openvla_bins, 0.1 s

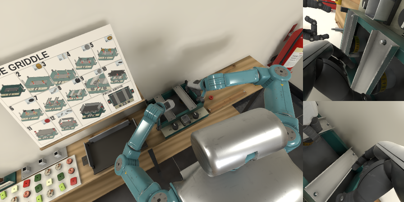R 232 -34 935, 12 55 83, -60 -63 50, 38, tips 15 10 124, 15 83 125, 6 43 75. L 76 30 973, -16 4 99, -88 44 -16, 43, tips 15 -7 124, 15 -86 125, 6 -44 74. Base. Camera 912, -12 -55 -83

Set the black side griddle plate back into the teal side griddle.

128 128 128 128 128 128 100 128 128 128 128 128 128 128 128 128 124 128 116 126 128 122 114 128 128 128 128 128 128 128 128 128 128 128 128
